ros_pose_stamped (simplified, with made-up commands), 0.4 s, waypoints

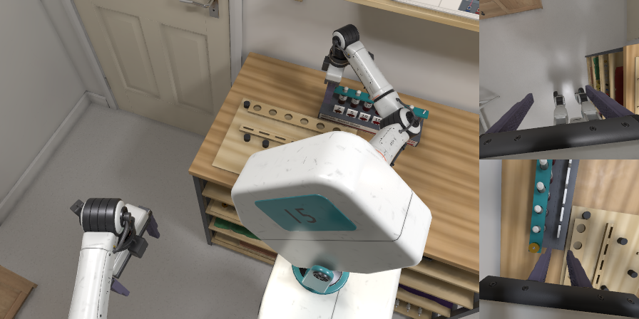R 177 -704 118, 0 -1 -100, -3 100 -1, 37. L 432 86 307, 0 0 -100, 0 -100 0, 128. Base. Camera 128 234 1172, 19 -47 -86, -93 -38 0
right_pose: {position: {x: 0.1771, y: -0.7035, z: 0.1184}, orientation: {x: 0.014, y: -1.000, z: 0.004, w: 0.002}}
right_gripper: {position: 0.0373}
left_pose: {position: {x: 0.4320, y: 0.0859, z: 0.3068}, orientation: {x: 1.000, y: 0.001, z: 0.000, w: 0.000}}
left_gripper: {position: 0.1280}
base: {forward: 0.0000, left: 0.0000, turn_left: 0.000}

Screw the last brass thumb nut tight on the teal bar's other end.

right_pose: {position: {x: 0.1794, y: -0.6860, z: 0.0969}, orientation: {x: 0.016, y: -1.000, z: 0.000, w: 0.000}}
right_gripper: {position: 0.0397}
left_pose: {position: {x: 0.4322, y: 0.0857, z: 0.3065}, orientation: {x: 1.000, y: 0.001, z: 0.000, w: 0.000}}
